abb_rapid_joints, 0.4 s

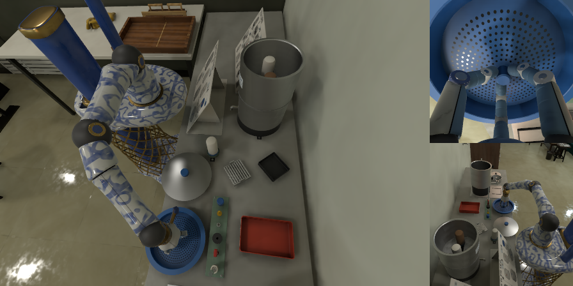R joints -89 -82 -136 60 -55 56 -6, 255 -560 746, 1 0 -100, 77 -63 1, 20, tips 0 -14 145, 17 10 147, -18 10 147. Torso joints 579. Camera 478 -576 1593, -11 48 -87, 99 10 -7
MoveAbsJ [-88.5,-82.3,-135.9,60.0,-55.4,56.1,-6.1], vmax, fine, tool0;
g_MoveTo 20.0;
Set_thumb [0.0,-14.3,145.4];
Set_index [16.8,10.1,146.8];
Set_middle [-17.5,9.7,146.6];
Set_torso [578.8];

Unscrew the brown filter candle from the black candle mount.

MoveAbsJ [-86.9,-72.3,-135.3,66.0,-50.4,59.7,-1.3], vmax, fine, tool0;
g_MoveTo 55.4;
Set_thumb [0.0,-37.3,146.9];
Set_index [33.0,18.9,147.0];
Set_middle [-33.7,19.5,146.7];
Set_torso [577.7];
